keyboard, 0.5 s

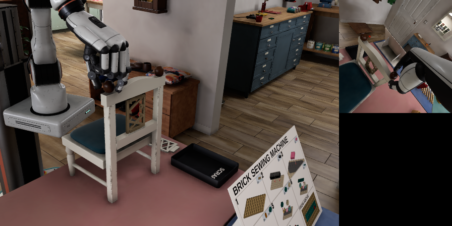R -150 315 813, 0 100 -1, 96 0 -28, 22, tips 21 36 176, 22 97 178, 9 62 105, -14 57 94, -30 56 83. Base. Camera 1460, 2 44 90, 100 -5 0

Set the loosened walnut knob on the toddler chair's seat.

> d2 r1 e30 l1 little 1 -1 1
